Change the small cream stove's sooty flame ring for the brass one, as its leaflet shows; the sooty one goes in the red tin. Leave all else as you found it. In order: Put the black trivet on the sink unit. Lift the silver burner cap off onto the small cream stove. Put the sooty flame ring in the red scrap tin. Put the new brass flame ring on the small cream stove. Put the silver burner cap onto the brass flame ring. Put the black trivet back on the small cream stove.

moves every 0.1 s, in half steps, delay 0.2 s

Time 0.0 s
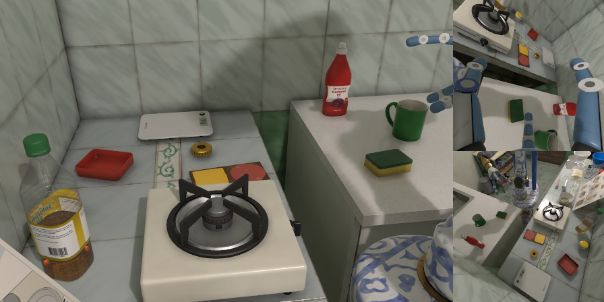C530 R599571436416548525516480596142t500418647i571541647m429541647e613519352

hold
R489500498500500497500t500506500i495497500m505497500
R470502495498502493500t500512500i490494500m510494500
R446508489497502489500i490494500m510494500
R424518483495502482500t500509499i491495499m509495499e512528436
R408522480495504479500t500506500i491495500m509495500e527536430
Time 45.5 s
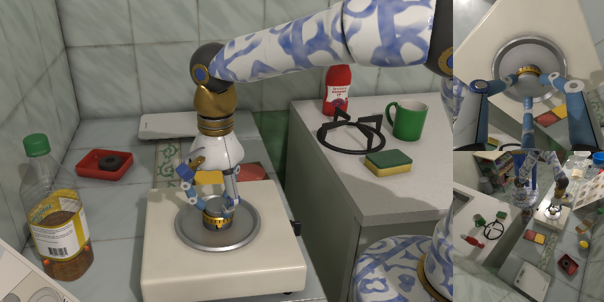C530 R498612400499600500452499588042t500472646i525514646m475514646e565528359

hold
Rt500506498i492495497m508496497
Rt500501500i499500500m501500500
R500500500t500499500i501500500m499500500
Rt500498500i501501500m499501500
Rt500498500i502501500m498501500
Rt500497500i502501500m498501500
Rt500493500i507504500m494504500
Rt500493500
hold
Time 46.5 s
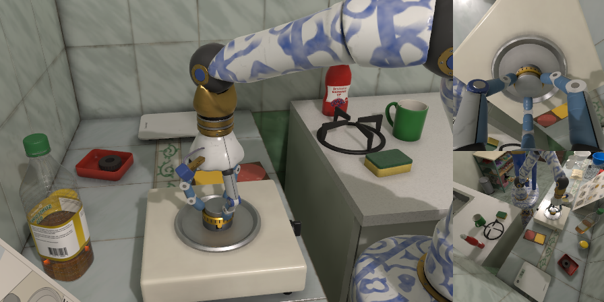C530 R498612400499600500452499588049t500468646i528516647m472515646e565528359

Rm498502500
hold
hold
hold
hold
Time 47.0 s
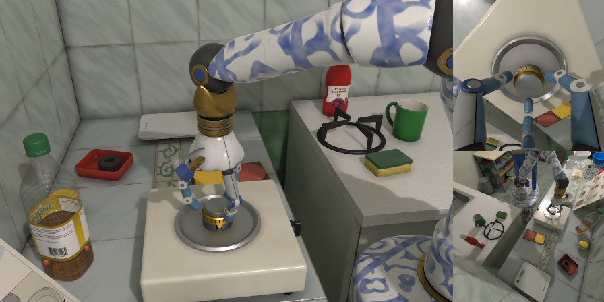C530 R498612400499600500452499588061t500462646i534519647m467519646e565528359

R500490500
R500472500
R509458508500502503500t500505500i495497500m504497500
R523452523503508508500t500510500i490495500m509495500
R541462542506514514500t500511500i490494500m510494500
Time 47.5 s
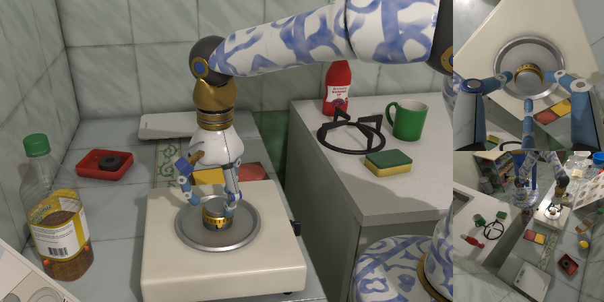C530 R498607401499600500453499588060t500462646i533519647m467519646e568527360

R557480556510520522500t500511500i490494500m510494500e593456540
R559496557510520522500t500502500i497498499m503498499e596460551
R547502547507516517500t500506498i491495497m508495497e581472551
R535504536506514514500t500502500i498499500m503499500e562482542
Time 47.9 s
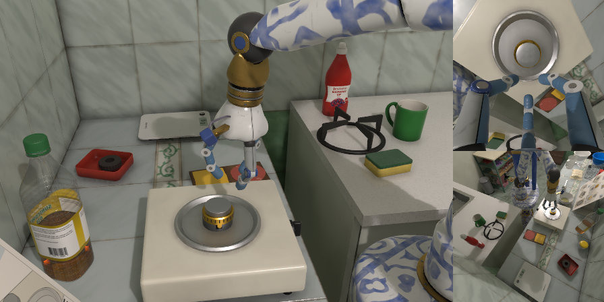C530 R509602412485599507465488593035t500475646i522513647m478513646e586518367

R532506534506512511500t500504499i495497499m504498499e542492513
R541508542506514511500t500498502i502501502m497502502
R556508558508522515500t500501500i499499500m501500500
R569506572511526518500t500505498i493496497m507496497
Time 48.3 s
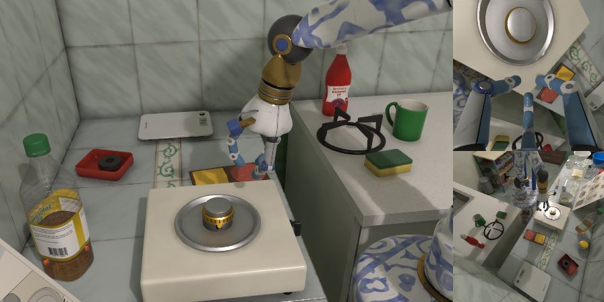C530 R517604420476596513476481595028t500477646i518511646m481511645e596516370

R575506578511528515500t500501500i499500500m500500501
R576508581508530512500i502501501
R574510579506530508500
R574510579507530504500
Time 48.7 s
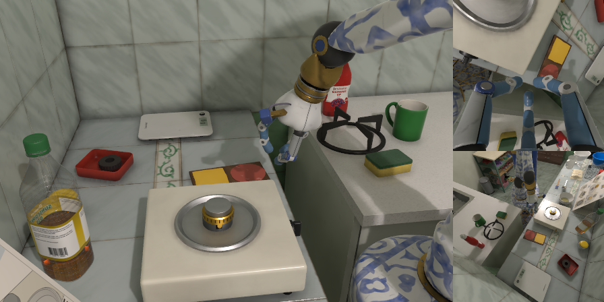C530 R532605436469592524499474597025t500478646i517510645m482511646e598517361

R573508581504530501500
R571508579503528500500
R573508581501528499500
R573508581500530497500
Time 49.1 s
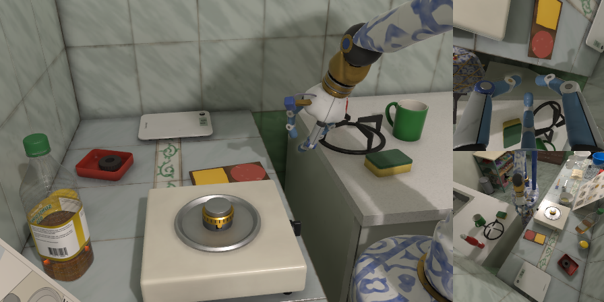C530 R548607454472590533520472594029t500477646i519511646m480512647e598516367

R574508582497530497500
R573508581494528498500
R574508582491530498500
R573508584490530496500
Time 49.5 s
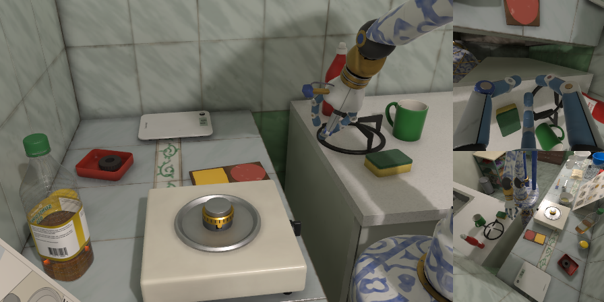C530 R565609471481592535539474589030t500477646i520511646m480512647e601515380

R573506584487528497500
R571506582484528497500
R570508581483528498500e546526592
R562510571484524499500
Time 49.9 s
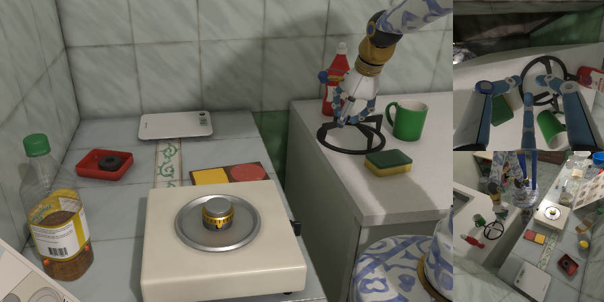C530 R581611488489595528556483581030t500477646i520511646m480512647e609518399

R548510554489518498500
R529508534494512498500
R512502516499506499500
hold
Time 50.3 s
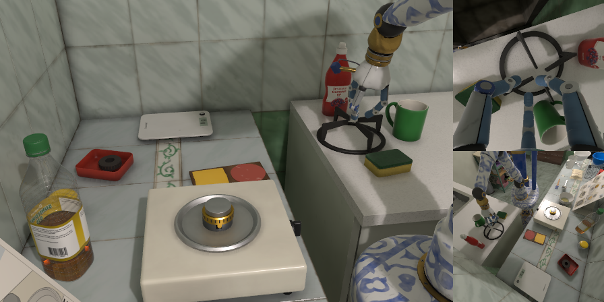C530 R592614500493598520567490573030t500477646i520511646m480512647e616523413

hold
R500500500
hold
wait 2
R500516500
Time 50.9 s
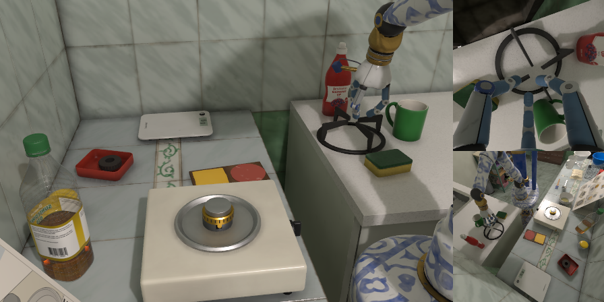C530 R592614500493598520567489573030t500477646i520511646m480512647e616523414

R500530500500502500500
R500536500
R500532500
R500526500
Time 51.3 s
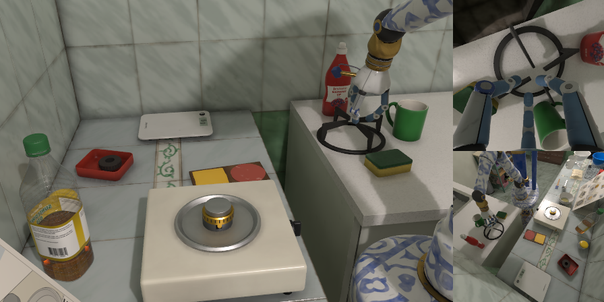C530 R592619500494598520568490572030t500477646i520511646m480512647e616524416

R500520500
R500512500
hold
hold
